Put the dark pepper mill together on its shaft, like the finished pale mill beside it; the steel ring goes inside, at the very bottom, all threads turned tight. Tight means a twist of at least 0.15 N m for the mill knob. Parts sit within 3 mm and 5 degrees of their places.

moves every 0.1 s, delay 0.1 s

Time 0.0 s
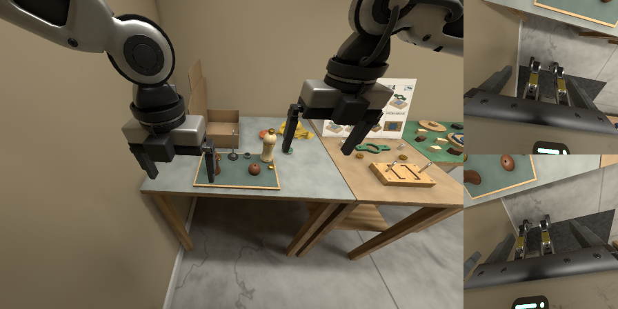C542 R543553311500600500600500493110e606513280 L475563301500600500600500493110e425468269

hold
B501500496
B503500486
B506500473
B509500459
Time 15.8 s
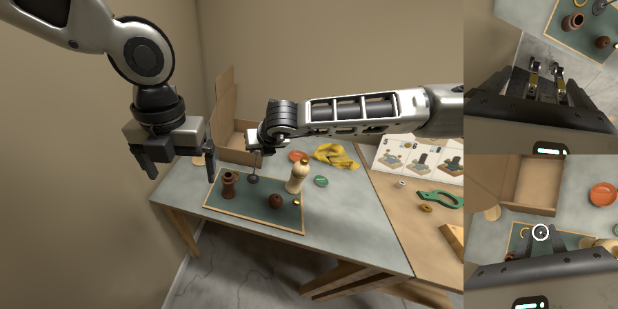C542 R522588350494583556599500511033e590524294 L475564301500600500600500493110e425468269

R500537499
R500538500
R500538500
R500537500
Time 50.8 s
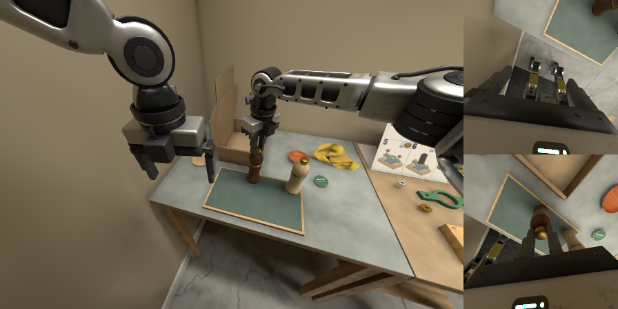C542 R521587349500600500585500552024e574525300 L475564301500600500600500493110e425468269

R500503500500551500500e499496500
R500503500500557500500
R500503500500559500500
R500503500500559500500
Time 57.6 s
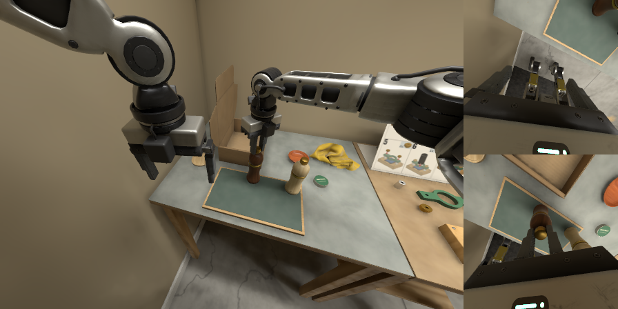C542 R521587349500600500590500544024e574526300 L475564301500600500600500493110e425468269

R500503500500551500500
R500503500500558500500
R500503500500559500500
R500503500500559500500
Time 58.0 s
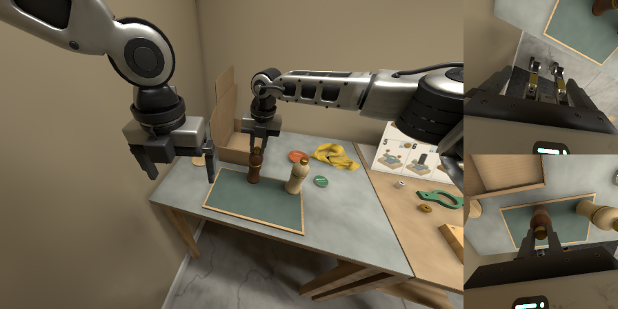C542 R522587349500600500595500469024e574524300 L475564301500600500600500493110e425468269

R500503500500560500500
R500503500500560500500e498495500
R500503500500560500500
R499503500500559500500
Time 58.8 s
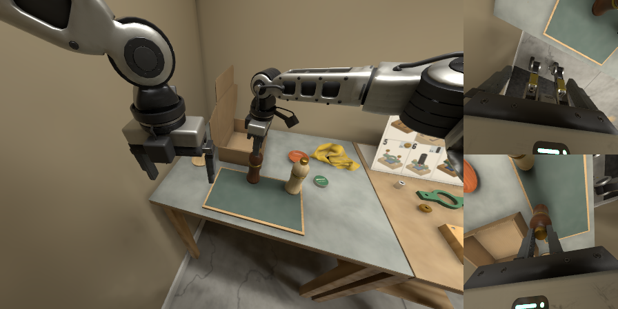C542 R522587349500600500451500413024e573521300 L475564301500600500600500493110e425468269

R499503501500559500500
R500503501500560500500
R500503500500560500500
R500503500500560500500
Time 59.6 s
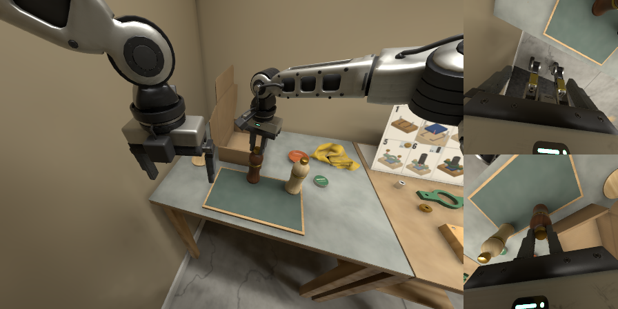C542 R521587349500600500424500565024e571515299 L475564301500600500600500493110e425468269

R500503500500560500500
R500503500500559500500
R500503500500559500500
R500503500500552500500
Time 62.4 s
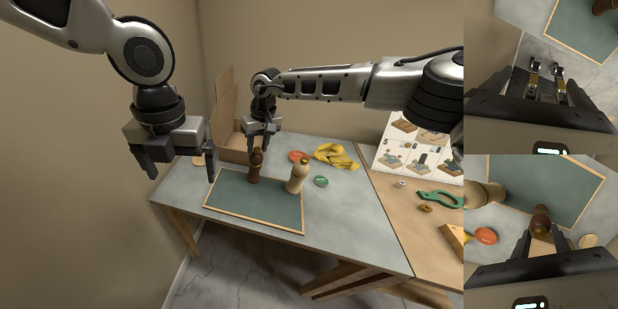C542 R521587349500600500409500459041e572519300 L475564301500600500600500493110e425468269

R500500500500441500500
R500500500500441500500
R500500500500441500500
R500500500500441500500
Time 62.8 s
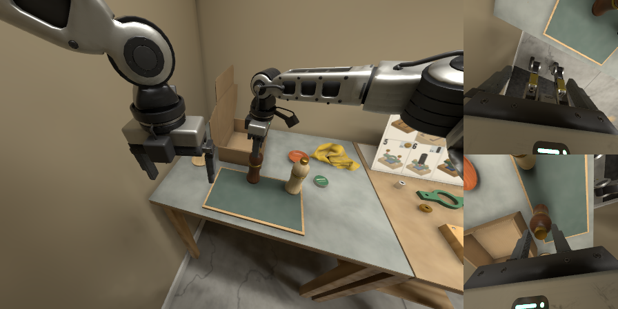C542 R521587349500600500485500401041e573521300 L475564301500600500600500493110e425468269

R500500500500441500500
R500500500500441500500
R500500500500441500500
R500500500500441500500
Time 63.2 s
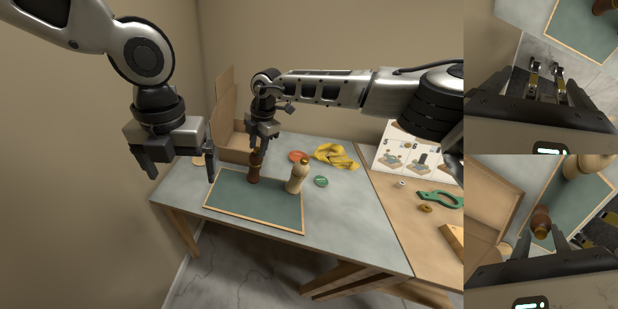C542 R521587349500600500559500419041e574523300 L475564301500600500600500493110e425468269

R500501500500441500500e500500500
R500501500500441500500
R500500500500441500500
R500500500500443500500
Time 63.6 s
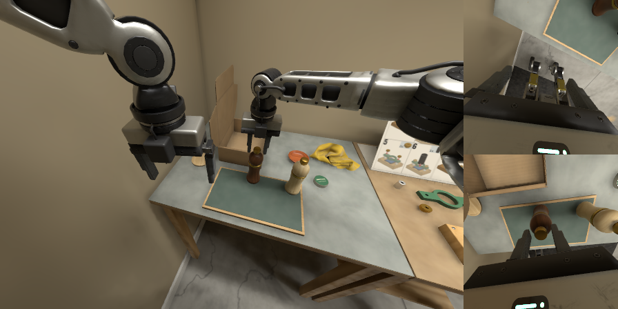C542 R521587349500600500600500494041e574524300 L475564301500600500600500493110e425468269

R500500500500454500500
R500500500500468499460
R500500500500484500500
R499500500500495500500
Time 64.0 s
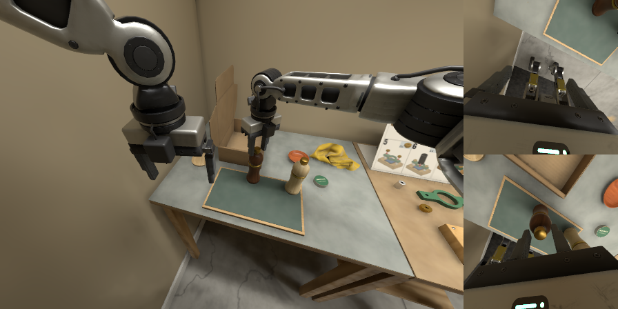C542 R521587349500600500585500552027e574525300 L475564301500600500600500493110e425468269

hold
R500500500500503500500
R500501500500516500500
R500502500500532500500
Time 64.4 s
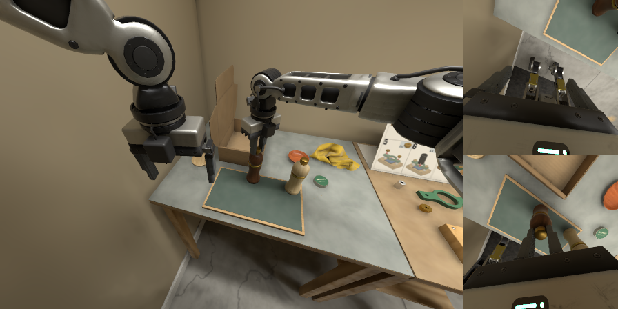C542 R521587349500600500587500549024e574525300 L475564301500600500600500493110e425468269

R500503500500546500500
R500503500500554500500
R500503500500558500500
R500503500500559500500e498495500
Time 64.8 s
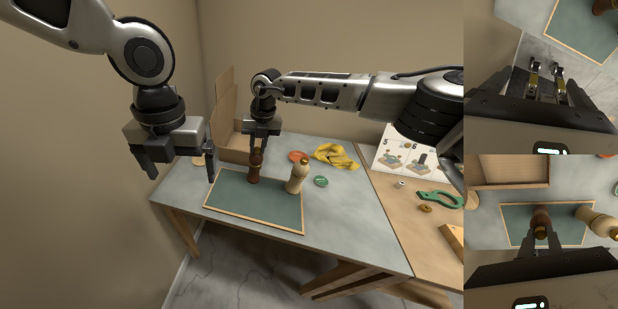C542 R521587349500600500598500482024e574525300 L475564301500600500600500493110e425468269

R500503500500560500500
R500503500500560500500
R500503500500559500500
R500503500500559500500
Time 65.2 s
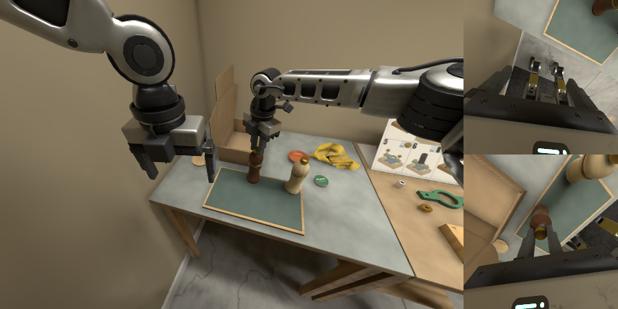C542 R521587349500600500548500412024e574523300 L475563301500600500600500493110e425468269

R500503500500559501500
R500503500500560501500e499494500
R500503500500560500500
R500503500500559500500
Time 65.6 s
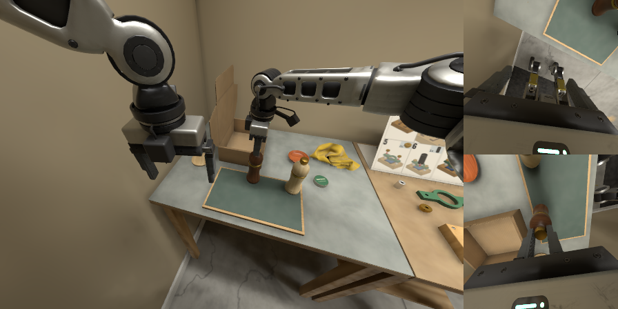C542 R521588349500600500462500407024e573521300 L475564301500600500600500493110e425469269

R500503500500559500500
R500503500500559500500
R500503500500559500500
R500503500500560500500
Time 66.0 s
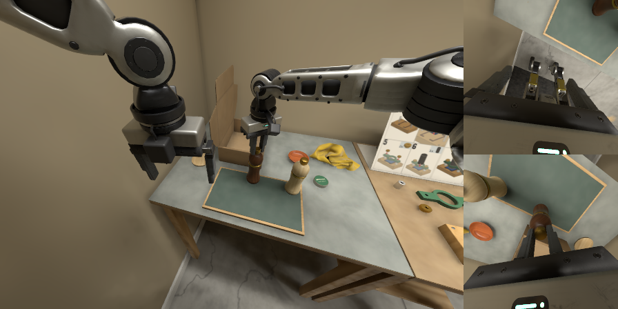C542 R521588349500600500405500470024e573519300 L475564301500600500600500493110e425468269

R500503500500560500500e496492499
R500503501500559500500
R500503501500559500500
R500503500500560500500
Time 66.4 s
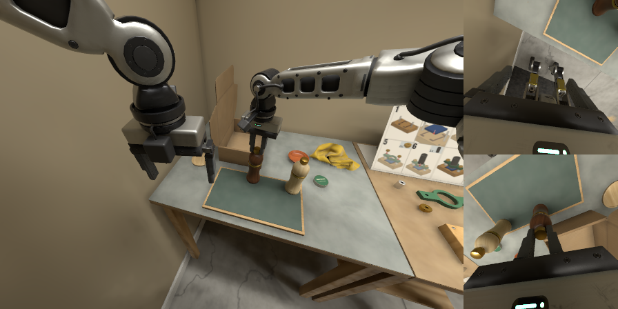C542 R521587349500600500416500555024e571516300 L475564301500600500600500493110e425468269

R500503500500560500500
R500503500500559500500
R500503500500559500500
R500503500500557500500
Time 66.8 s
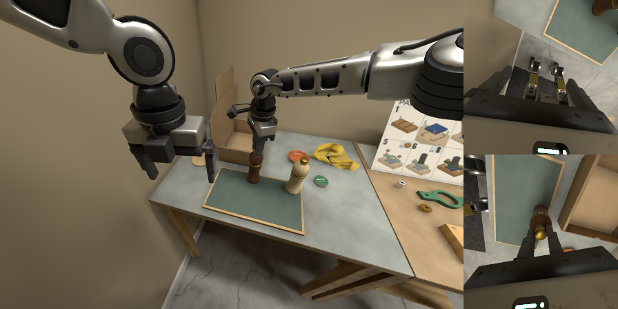C542 R521588349500600500490500599024e570513299 L475564301500600500600500493110e425468269

R500503500500546500500e495492498
R500503500500532500500
R500503500500517500500
hold
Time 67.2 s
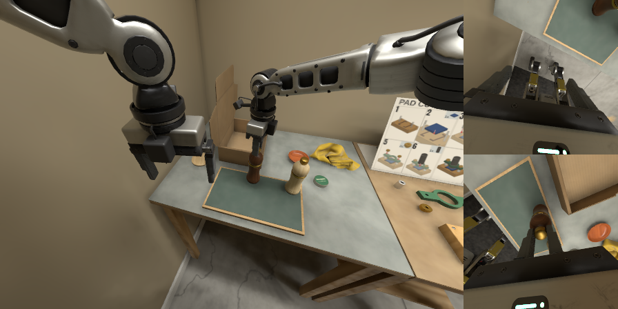C542 R521587349500600500548500588024e568510299 L475564301500600500600500493110e425468269

hold
R500503500500500500517
hold
hold
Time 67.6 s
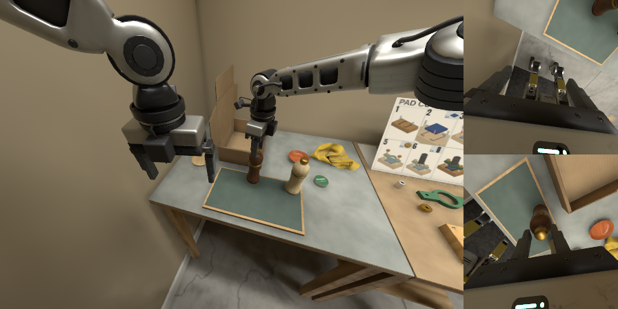C542 R521588349500600500549500587041e567510298 L475564301500600500600500493110e425468269

hold
R500499500500498500500
R500499501500484500500
R501499501500468500500
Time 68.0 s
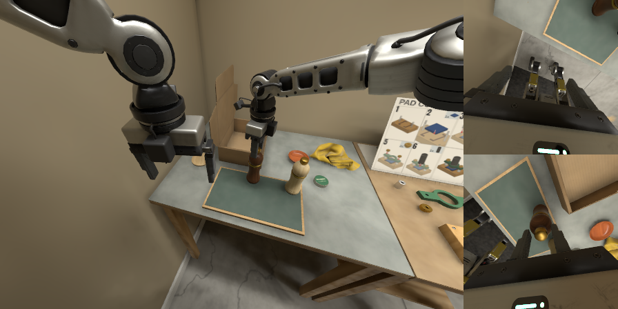C542 R521588349500600500546500589041e567510299 L475564301500600500600500493110e425468269

R501499500500455500500
R500499499500446500500
R499499500500442500500
R500499500500441500500
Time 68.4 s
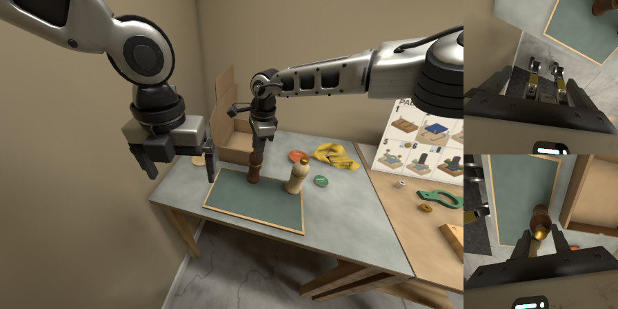C542 R521588349500600500477500597041e569513299 L475564301500600500600500493110e425468269

R500500500500441500500
R500501500500441500500
R500500500500441500500
R500500500500441500500
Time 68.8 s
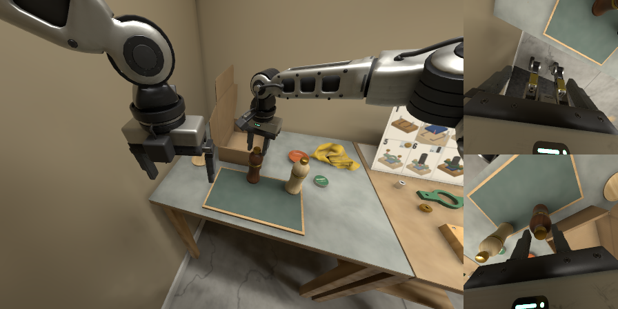C542 R521587349500600500410500544041e571516299 L475564301500600500600500493110e425468269

R500500500500441500500e502503500
R500501500500441500500
R500500500500442500500
R500500500500442500500
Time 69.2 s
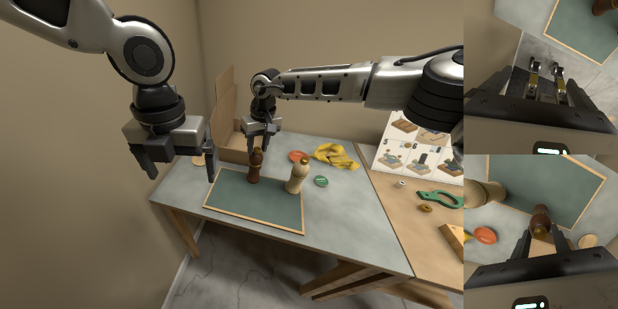C542 R521588349500600500409500458041e572518300 L475564301500600500600500493110e425468269

R500500500500441500500
R500500500500441500500
R500500500500441500500
R500500500500441500500
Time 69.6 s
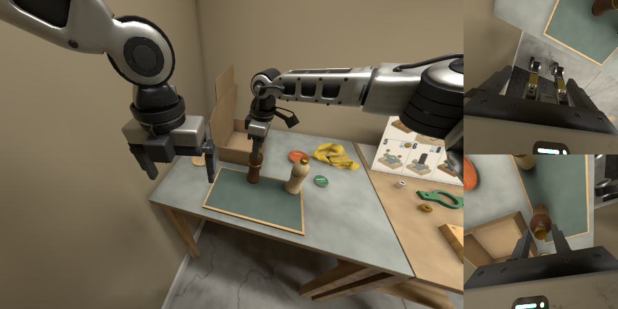C542 R521587349500600500485500401041e574522300 L475564301500600500600500493110e425468269

R500500500500441500500e501502500
R500500500500441500500
R500500500500441500500
R500501500500441500500
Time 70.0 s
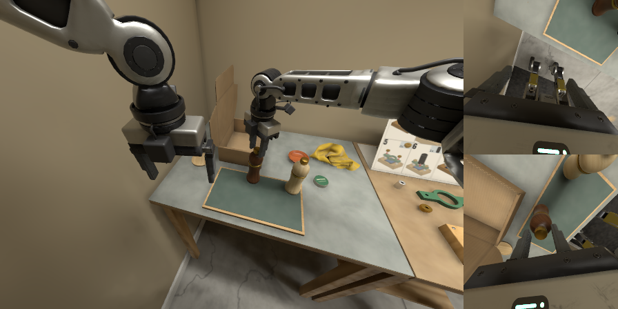C542 R521588349500600500559500419041e574523300 L475564301500600500600500493110e425468269

R500500500500441500500
R500500500500442500500
R500500500500442500500
R500500500500443499500
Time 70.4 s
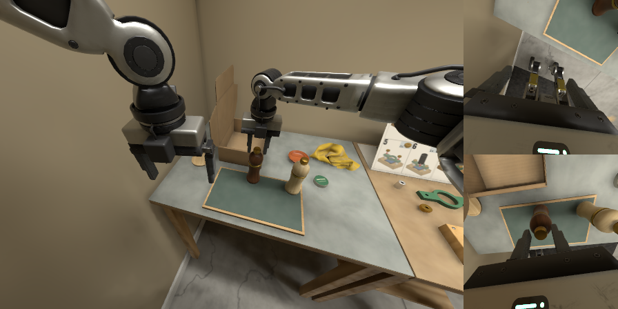C542 R521588349500600500600500494041e574525300 L475564301500600500600500493110e425468269

R500500500500454499500
R500500500500468500460e498498501
R500500500500484500500
R500500500500495500500
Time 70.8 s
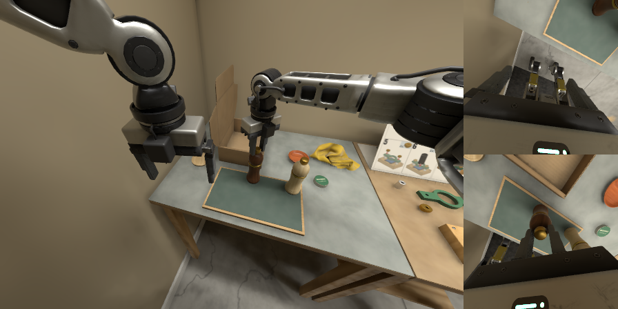C542 R522587349500600500586500551024e574525300 L475564301500600500600500493110e425468269

hold
R500500500500503500500
R500501500500516500500
R500502500500532500500
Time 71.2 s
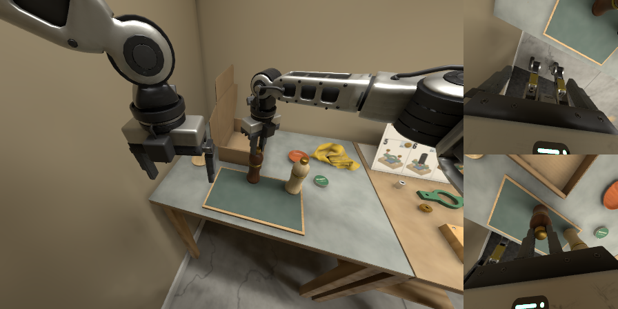C542 R522587349500600500587500549024e574525300 L475564301500600500600500493110e425468269

R500503500500546500500
R500503500500555500500
R500503501500558500500
R500503501500559500500
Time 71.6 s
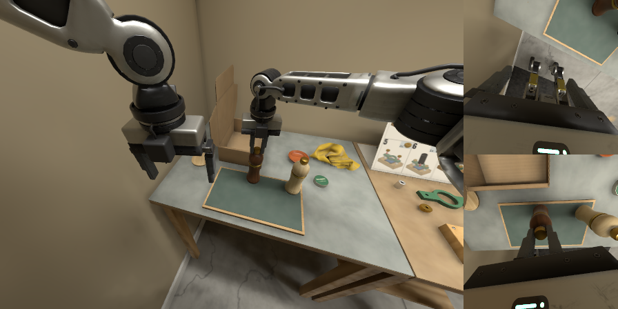C542 R521587349500600500598500480024e574525300 L475564301500600500600500493110e425468269

R500503500500559500500
R500503500500559500500e500495499
R500503500500560500500
R500503500500560500500
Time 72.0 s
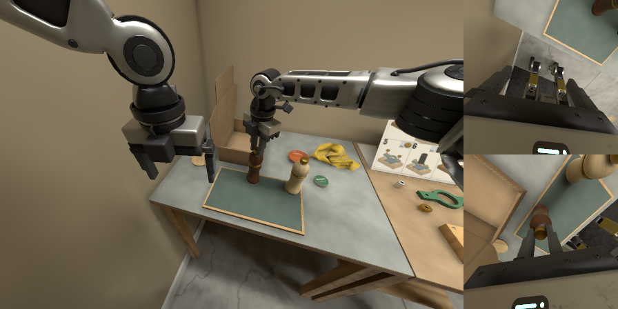C542 R521588349500600500537500407024e573523300 L475564301500600500600500493110e425468269

R500503500500559500500
R500503500500559500500
R500503500500560500500
R500503500500560500500e498495500
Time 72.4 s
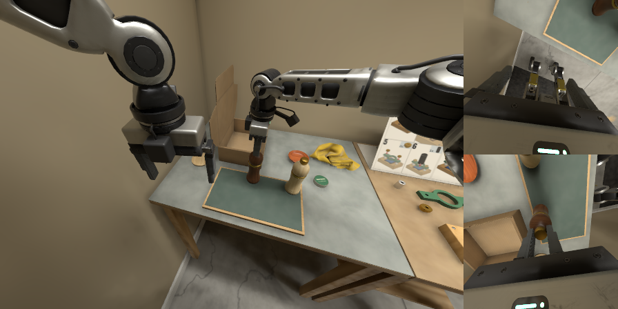C542 R521588349500600500462500408024e573522300 L475564301500600500600500493110e425468269

R500503500500559500500
R500503500500559500500
R500503500500559500500
R500503500500559500500
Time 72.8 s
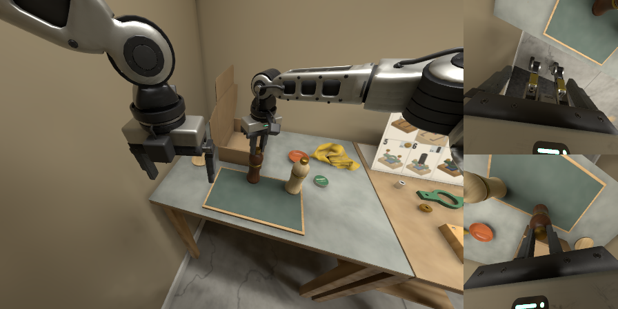C542 R522588349500600500404500471024e573519300 L475564301500600500600500493110e425468269

R500503500500559500500e496493500
R500503500500560500500
R500503500500560500500
R500503500500559500500
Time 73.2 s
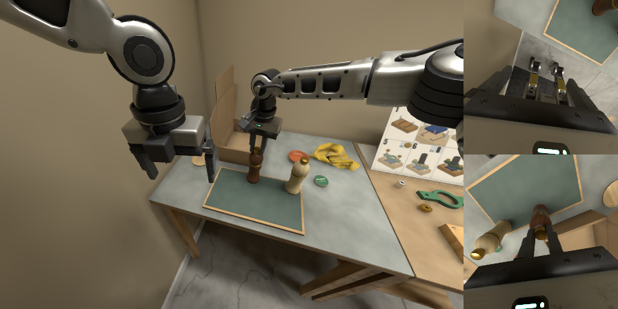C542 R521588349500600500417500556024e572516300 L475564301500600500600500493110e425468269

R500503501499559500500
R500503500499559500500
R500503500500559500500
R500503500500557500500e494491499
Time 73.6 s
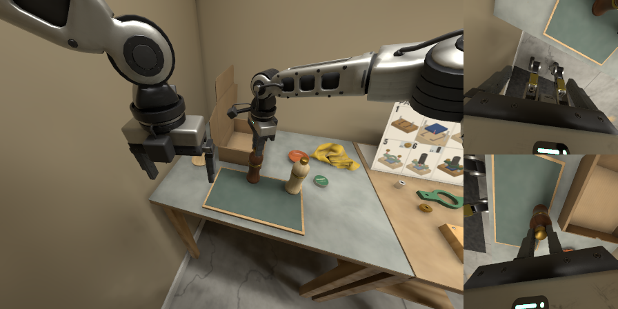C542 R521588349500600500490500600024e570514299 L475564301500600500600500493110e425468269

R500503500500546500500
R500503500500532500500
R500503500499517500500
hold
